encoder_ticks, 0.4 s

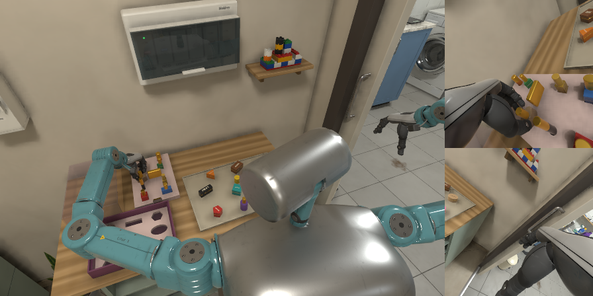R joints 133 96 -73 115 95 -97 20, 398 -463 256, 0 0 -100, 100 0 0, 96, tips 15 -12 123, 21 106 124, 4 106 125. L joints 93 67 -73 76 95 -59 -17, 622 437 64, 0 -1 -100, -92 39 -1, 30, tips 15 -24 124, 24 -69 125, 6 -69 125. Torso joints 177. Base. Camera -146 208 826, 74 -12 -66, -19 -98 -3
3563,3144,1217,3362,3123,941,2270,96,15,-12,123,21,106,124,4,106,125,3108,2809,1221,2917,3128,1372,1856,30,15,-24,124,24,-69,125,6,-69,125,177,0,0,2048

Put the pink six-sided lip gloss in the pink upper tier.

3562,3144,1217,3361,3123,942,2270,96,15,-12,123,21,106,124,4,106,125,3143,2819,1236,3029,3090,1328,1959,30,16,-24,124,23,-69,125,6,-69,125,177,0,0,2048
